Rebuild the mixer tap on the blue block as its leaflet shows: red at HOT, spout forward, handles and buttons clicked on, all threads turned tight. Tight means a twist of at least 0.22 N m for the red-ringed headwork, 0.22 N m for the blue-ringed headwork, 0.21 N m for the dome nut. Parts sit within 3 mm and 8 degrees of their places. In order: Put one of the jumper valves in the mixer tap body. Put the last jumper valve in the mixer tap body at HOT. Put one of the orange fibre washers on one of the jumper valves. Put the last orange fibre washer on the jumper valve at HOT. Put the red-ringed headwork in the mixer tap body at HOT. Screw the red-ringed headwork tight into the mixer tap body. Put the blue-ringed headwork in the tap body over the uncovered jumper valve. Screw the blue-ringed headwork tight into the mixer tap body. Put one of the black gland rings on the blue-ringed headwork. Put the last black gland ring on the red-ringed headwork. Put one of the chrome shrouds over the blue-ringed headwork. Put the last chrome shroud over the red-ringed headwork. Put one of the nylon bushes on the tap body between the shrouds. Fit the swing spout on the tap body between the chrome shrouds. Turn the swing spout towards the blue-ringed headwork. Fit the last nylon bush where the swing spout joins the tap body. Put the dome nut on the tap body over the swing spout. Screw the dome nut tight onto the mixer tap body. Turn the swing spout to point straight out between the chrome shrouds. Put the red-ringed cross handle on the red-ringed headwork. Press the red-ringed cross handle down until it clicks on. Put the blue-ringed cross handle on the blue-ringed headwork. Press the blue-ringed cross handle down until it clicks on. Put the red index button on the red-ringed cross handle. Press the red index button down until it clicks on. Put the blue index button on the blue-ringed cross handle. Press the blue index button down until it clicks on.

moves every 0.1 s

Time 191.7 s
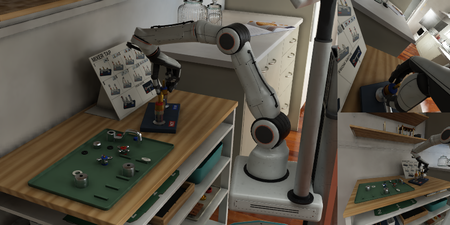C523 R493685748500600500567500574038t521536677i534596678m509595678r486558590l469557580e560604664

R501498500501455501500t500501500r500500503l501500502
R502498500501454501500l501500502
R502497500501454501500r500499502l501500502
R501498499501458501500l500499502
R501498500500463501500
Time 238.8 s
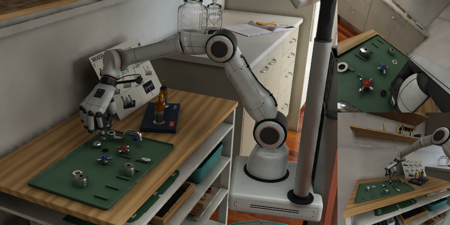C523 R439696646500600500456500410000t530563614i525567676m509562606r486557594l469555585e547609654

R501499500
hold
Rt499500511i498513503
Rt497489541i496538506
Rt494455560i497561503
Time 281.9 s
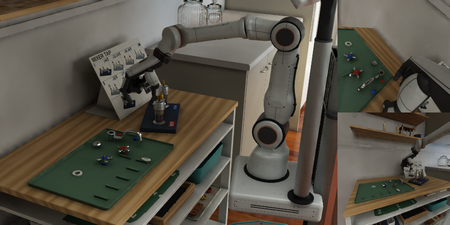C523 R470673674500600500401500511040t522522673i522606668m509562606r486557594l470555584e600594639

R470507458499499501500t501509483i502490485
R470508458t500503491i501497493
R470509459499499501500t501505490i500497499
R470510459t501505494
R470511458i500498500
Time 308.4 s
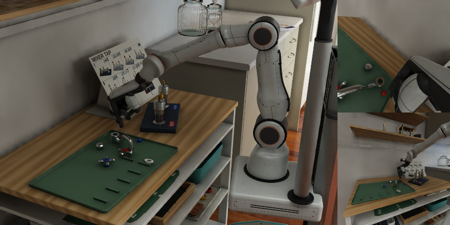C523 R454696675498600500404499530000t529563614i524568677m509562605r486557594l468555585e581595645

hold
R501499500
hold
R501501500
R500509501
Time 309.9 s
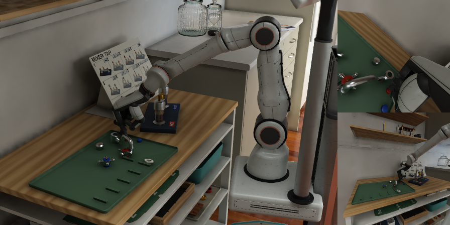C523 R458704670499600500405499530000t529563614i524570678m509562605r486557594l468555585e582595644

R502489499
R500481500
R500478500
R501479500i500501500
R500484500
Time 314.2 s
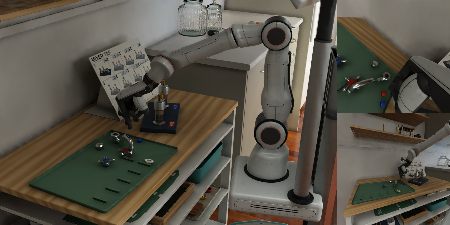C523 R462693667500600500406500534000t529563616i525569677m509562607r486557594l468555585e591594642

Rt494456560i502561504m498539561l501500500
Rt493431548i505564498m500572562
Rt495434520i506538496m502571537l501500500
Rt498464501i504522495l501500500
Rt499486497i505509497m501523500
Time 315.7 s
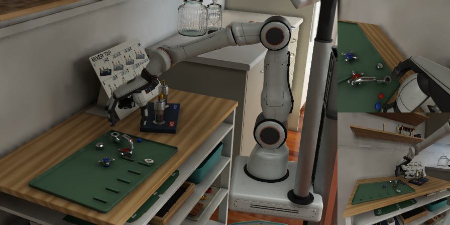C523 R461689666500600506400500506090t522512677i534625678m509623678r486557594l470555585e590594642

R496499498503482501500t500509500i500489500m500488500
R496500498502482501500t500509500i500489500m500488500
R496500498503483501500t500509500i500488500m500488500
R497499498503483501500t500509500i500488500m500488500
R497500498503482501500t500509500i500488500m500495500
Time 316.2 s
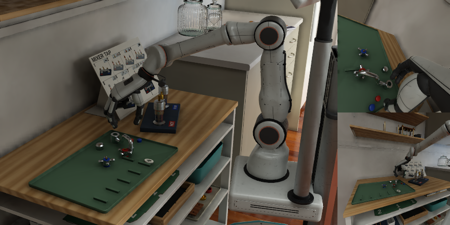C523 R458689665496599512404499473057t522527677i534607678m509603678r486557594l470555585e586594644

R497500498502482501500t500502500i500494500m500496500
R497500498502482501500t500503500i500496500
R497501498503482501500t500500499
R497501499503482502500t500510498i499494499m500495499r500500498l500501498
R497501499502482502500t500502500i500499500m500499500r499500500l501500500
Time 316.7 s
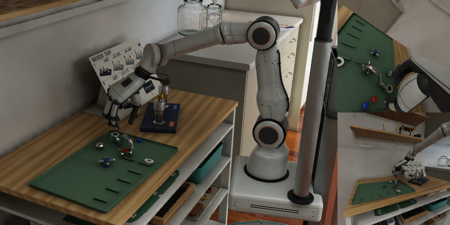C523 R456690664489598515419500441044t522533676i534598678m509599678r486557593l470555584e580595646

R497501499502483502500t500506499i500497499m500497499r500500499l501500499
R498502499502483502500t499497501i500502500m500502500r500500501l500500501
R497502498502482503500i500502500
R498503499502482503500r500500501l500500501
R498505500501484502500t500499500
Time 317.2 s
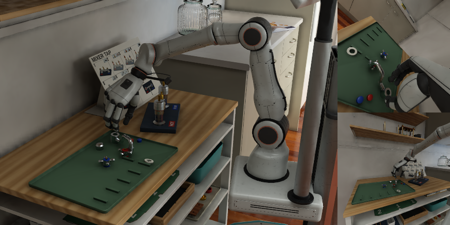C523 R453691663479597515444500417043t521534677i533599678m509599678r486557593l469556585e574597649

R500508500500488501500
R500509500500493501500
R501505500500497500500
hold
R501499500
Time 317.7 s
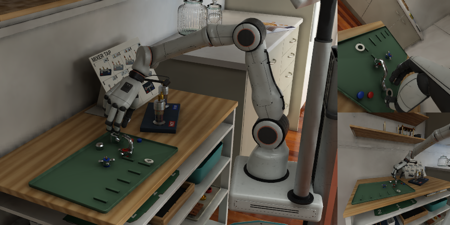C523 R453694663476596512454500411044t521534676i533599678m509599678r486557594l469555585e570598651

hold
R500499499500502500500t500504500i500497500m500497500
R499497498500507500500t500505500i500496500m500496500
R498497496500512500500i500496500m500496500
R497501495500515501500t500501500i500499500m500499500
R497505496501516501500t501511498i499495499m500495499r500500498l501500498
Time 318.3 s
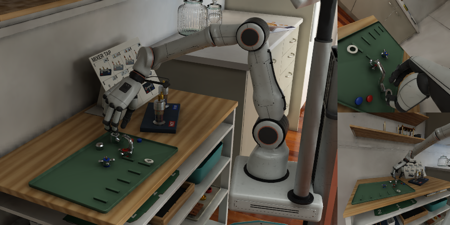C523 R452694662479596515441500419035t521538676i533595678m509595678r486557594l469555585e573597649

R498506497501516501500t500501500i500499500m500499500r499500500l501500500
R498506497500517501500t501508498i500496499m500496499r500500498l500500498
R499507497500516500500t499495501i501501501m500502501r500501500l501500500
R499509498501514500500m500501501r500500501l500500501
R499513499501510501500
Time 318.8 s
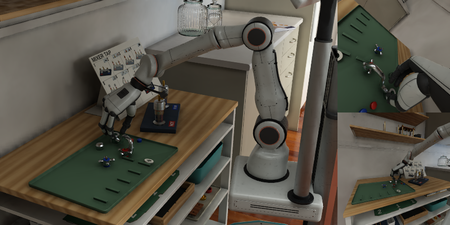C523 R451698660484596521420500441030t521541676i534593678m509593678r486557593l470555584e577596646

R500515500500506501500
R501516500
R501514500
R501509500
R501503500
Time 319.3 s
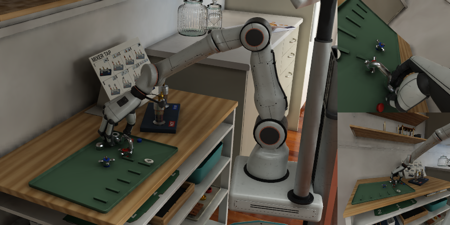C523 R450706660485596522416499445032t521539676i534593678m509593678r486557594l469555585e575596646

Ri500501500
hold
hold
R501502501t500504500i500497500m500496500
Ri500496500m500495500
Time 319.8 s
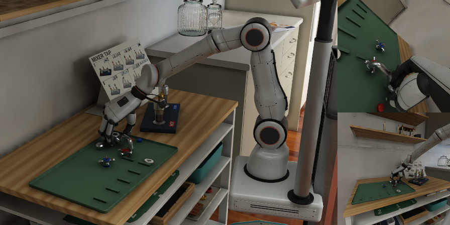C523 R450706660484596522417499445029t521541676i534592678m509591678r486557594l469555585e575596646

Rt500504500m500495500
Rt500504500i500495500m500495500
Rm500495500
Rt500504500i500495500m500499500
Rt500504500i500495500
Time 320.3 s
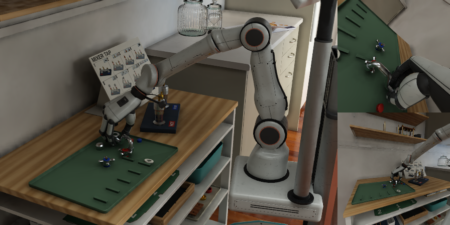C523 R450706660484596522416499445020t521546677i534587678m509587679r486557594l469555585e575596646

Rt500499500i500495500
Ri500494500
Ri500494500
Ri500494500
Ri500494499
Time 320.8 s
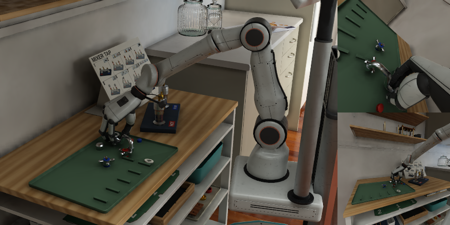C523 R450706660484596522416499445018t521544677i534579679m509588679r486557594l469555585e575596646

Ri500493499
Rt501510498i499494498m500494498r500500499l501500499
Rt502525493i497490496m499488495r500500496l501501496
Rt504537486i496485493m499482492
R502501501t504536486i496483493m499483492r500500496l501501496
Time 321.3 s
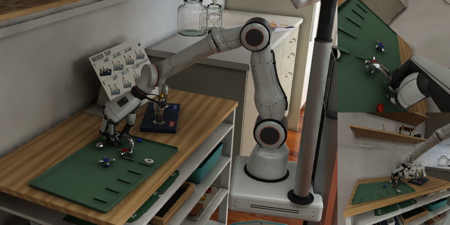C523 R450706660484596522417499445012t521548676i533577678m509585678r486557590l470556581e575596646

R502495501t505536486i496481492m499482492r500500496l501501496
R502489501r500501496
R501483501r500501496l500501497
R501481500r500501496l500501497
R501482500
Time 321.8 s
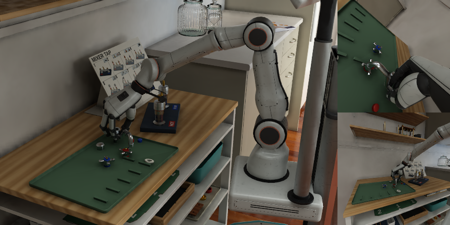C523 R451699660485596522417499445012t522547676i533577678m508584677r486558584l469558576e577596646

R501485500t503535486m499485493r500501496l500501497
R500491500t502528490i497484494m500488495r500501496l500501497
Rl500501497
Rt502532488i496482493m500487494r499502498
Rt502536486i495481492m499485493
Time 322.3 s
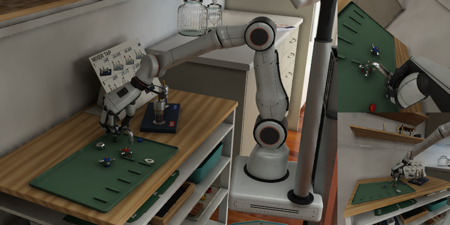C523 R450696660485596522417499445012t522547676i534577678m509584677r486560579l469559572e578595645

R502496501t502536485r499502499
R504487504
R507477509500501499500i496480491r500501500
R513471517
R519468525499502498500
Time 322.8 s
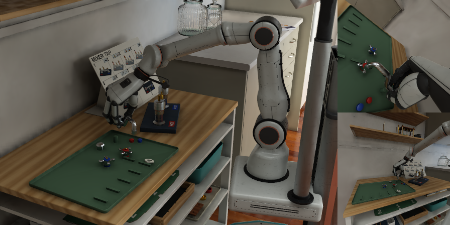C523 R454687666486596523416500446011t522547676i534577678m510584677r486561579l469559572e583595645

R524468532499503498500
R527471535499503497500
R528474537499503497500
R528476538500504497500
R529479539500504497500
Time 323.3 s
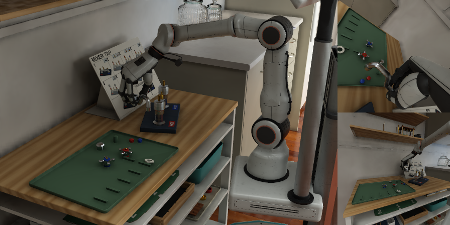C523 R468672686490597522413502451011t522547676i534577678m510584677r486561579l469559572e590594643

R530481540499503497500
R530483541499503496500
R531486541500504496500
R531490541500504497500
R530494540499503497500
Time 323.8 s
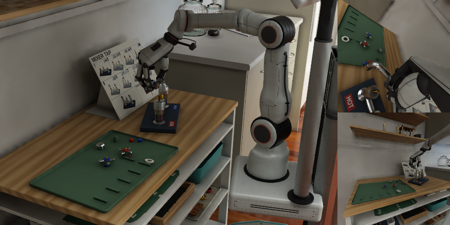C523 R484665708495598521410505456011t522547676i534577678m510584677r486561579l469559572e591594644

R527501536499502497500
R522508530500502497500
R514514519
R507515508
R503510502
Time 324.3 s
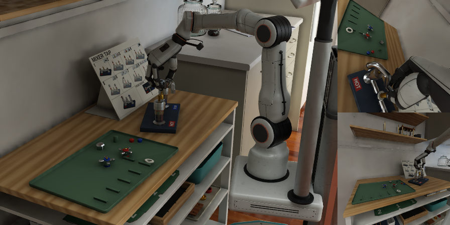C523 R492671720498598520409507458011t522547676i534577678m510584677r486561579l469559572e589594648

hold
hold
hold
hold
R500506500499500501500
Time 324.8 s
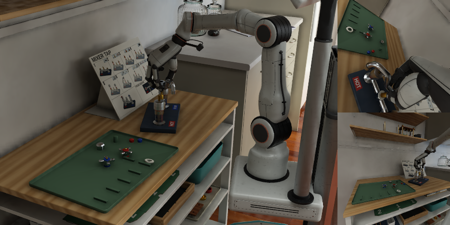C523 R492671720498598521409507458011t522547676i534577678m510584677r486561579l469559572e589594648

R501512500499500502500
R501514499
R501511499
R500509499
R501506500
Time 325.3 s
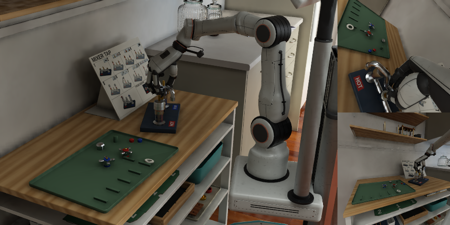C523 R492678719497598520409505458011t522548676i534577678m510584677r486561579l469559572e589594648

R501503500
R500503500499500500500
hold
Rm498486495
hold
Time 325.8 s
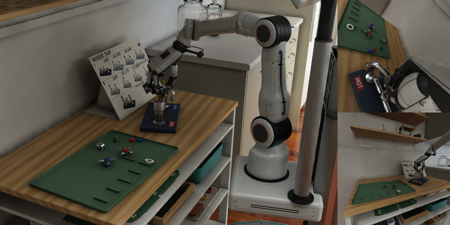C523 R492678719496598520409505458011t522548676i534577678m509584678r486561579l469559572e589594648

R501499501
R501496501
R500497500
R500499499
R500503499
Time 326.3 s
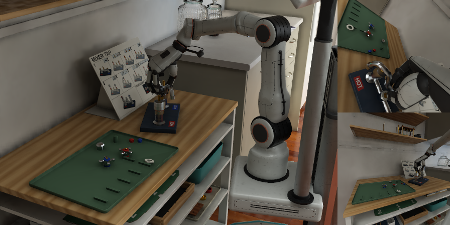C523 R492677719497598519409505458011t521548676i534577678m508584678r486561579l469559572e589594648

R501506500
R501505500
hold
hold
hold
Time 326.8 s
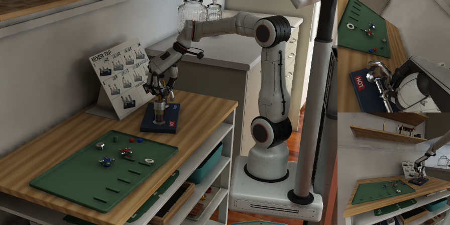C523 R492679719497598520409505458011t521548676i534578678m508584678r486561579l469559572e589594648

R500509500
R500518499
R499520499
R499514499
R500508499
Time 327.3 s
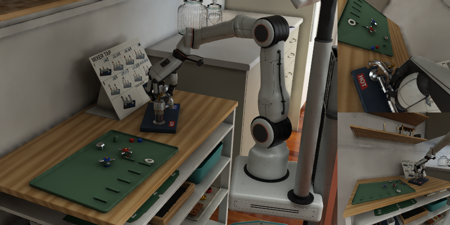C523 R492687719497598519409505458011t522548676i534577678m508583678r486561579l469559572e588594650

R500502500
hold
hold
R500502500500500500500t501518494i497489496m500493497
Rt500501500i500499500m500499500
Rt500499500i500501500m500501500
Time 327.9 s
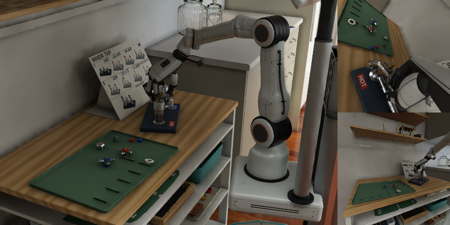C523 R492687719496598520409505458013t522546676i535578679m508583678r486561579l469559572e588594649

Rt500499500i500502500m500502500
R500501500t500499500i500502500m500502500
R500498500t500498500i500503500m500503500
R500490500t499492500i500512500m500508500r500498505l501498504
R500481500t499486500i499517500m500512500
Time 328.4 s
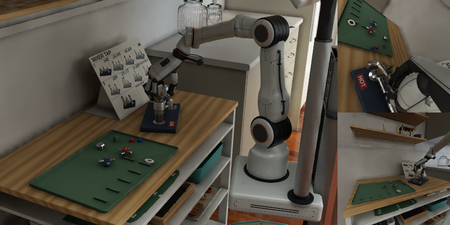C523 R492685719496598520409505458027t522540676i534587679m508590678r486559582l469558574e588594650

R501476499t499490500i499514499m500509500r500496506l501497508
R501476499500501500500t500497500r500498507l500499505
R500482500500504500500t500503500r500499506
R500488500499509500500m501500500r500500506l501500502
R500492499499513500500r500500503l501500502
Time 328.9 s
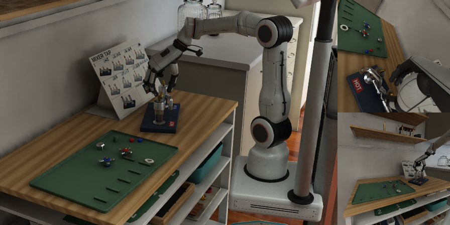C523 R492675719498598519406504467040t521535676i534597678m509597678r486557592l469556581e590594647

R500492499499516500500r500500503l501500502
R500493499499518500500l500500503
R500494500499518500500
R500493499500518501500
R500493498500518501500l501499501
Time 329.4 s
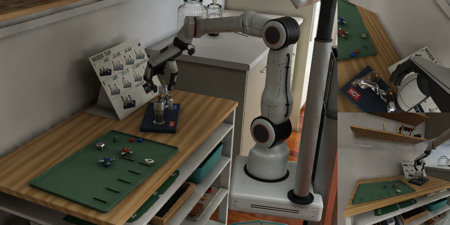C523 R492672719504599516400504501040t521536676i534597678m509597678r486557594l469556584e595594641

R501493498500518500500
R501495498499518500500
R501495498499518501500
R501495498499518501500
R501494498500518500500
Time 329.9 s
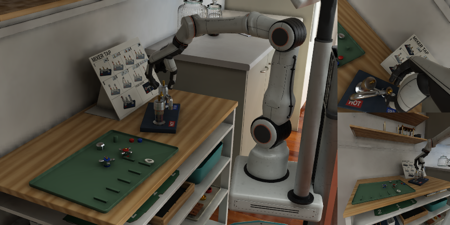C523 R493669718508599512406503534040t521536676i534597678m509597678r486557594l470555585e599594637

R501495497500517500500
R501495497500518501500
R502495498500518501500
R502495498499518501500
R501496497499518500500
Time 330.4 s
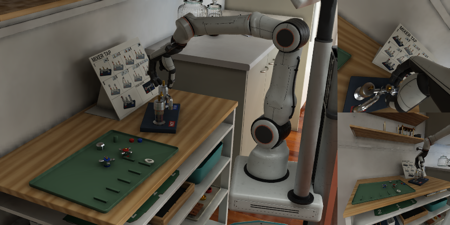C523 R494667716509599507423502564040t521536676i534597678m509597678r486557594l470555585e602594636

R501496497500518500500
R502496497500517501500
R502496497500517501500
R502497496500518500500
R502497496499518500500
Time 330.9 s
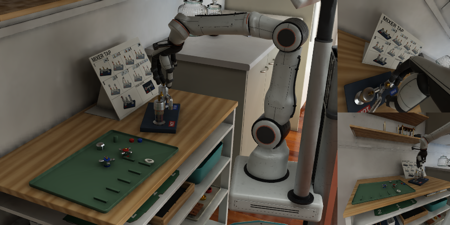C523 R494665714509600504449501586040t521536676i534597678m509597678r486557594l470555585e602594637

R502497497499518501500
R502497497500518501500
R502497496500518500500
R502498496500518500500
R503499496500517500500
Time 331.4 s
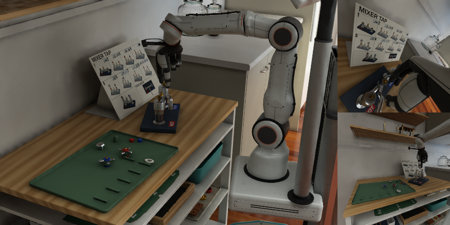C523 R495663712506600501481500598040t521536676i534597678m509597678r486557594l470555585e598594639

R503498495499517500500
R503499495499518500500
R502499495500518500500
R502499495500518500500
R503499496499518501500
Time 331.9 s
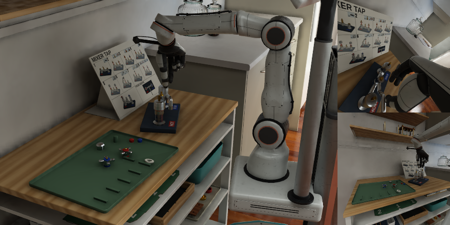C523 R497662710504600499515500599040t521536676i534597678m509597678r486557594l470555585e592594642

R503500495499518500500
R503500495500518500500
R503500495500518500500
R503500495500518500500
R503500495500517500500
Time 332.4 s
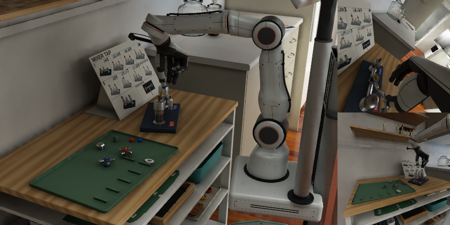C523 R498662708502600499548500588040t521536676i534597678m509597678r486557594l470555585e585594644

R503500494500517500500
R503500494500518500500
R503501495499518500500
R504501495499518500500
R504501495500518500500
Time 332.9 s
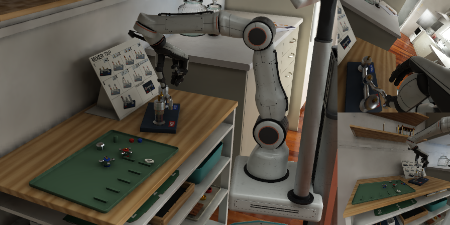C523 R500662705500600500575500566040t521536676i534597678m509597678r486557594l470555585e578596647

R503502494501518500500
R503503494500518500500
R503504495500517500500
R502508497500513500500
R501510499500509500500
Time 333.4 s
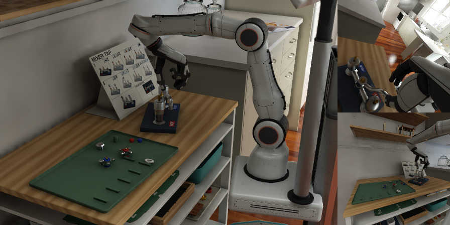C523 R501665702499600502591500541040t521536676i534597678m509597678r486557594l470555585e572597649

R502506500
hold
hold
hold
R495501497500505500500
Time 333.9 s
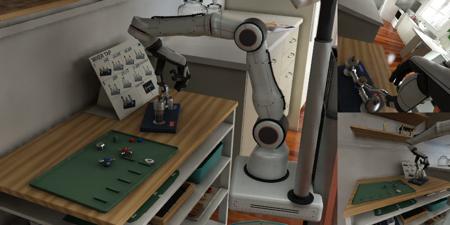C523 R501666702499600501592500539040t521536676i534597678m509597678r486557594l470555585e571598650

R491504495500510500500
R494511497500507500500
R499516499
R501515500
R501511500
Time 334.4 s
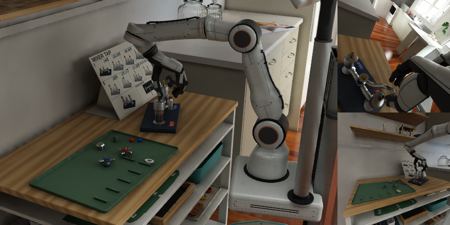C523 R499673701499600501595500531040t521536676i534597678m509597678r486557594l470555585e566599651

R501506499
hold
R501499500
hold
Rt500502500i500499500m500497500
Rt500504500i500496500m500495500
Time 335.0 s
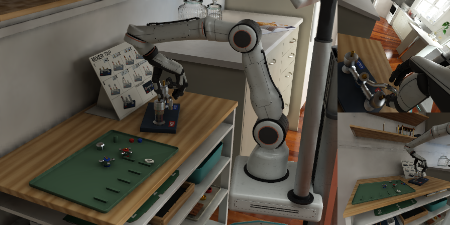C523 R499674701499600501595500531038t521537676i534597678m509596678r486557594l470555585e566599651

Rt500504500m500495500
Rt500504500i500496500m500495500
Rt500504500i500496500m500495500
Rm500495500
Rt500504500i500496500m500495500
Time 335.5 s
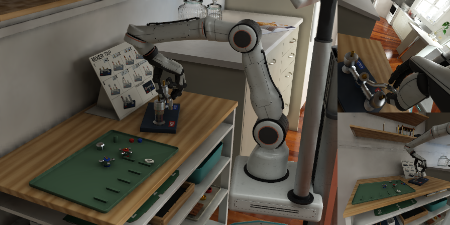C523 R499674701499600501595500531025t522543676i534590678m509587678r486557594l470555585e566599651

Rt500504500i500496500m500495500
R501499500500499500500i500496500m500494500
R503499501500497500500t500504500i500496500m500494500
R506499502500494500500t499504500i500496500m500494499
R511500503500489500500t499504500i500496500m500498499
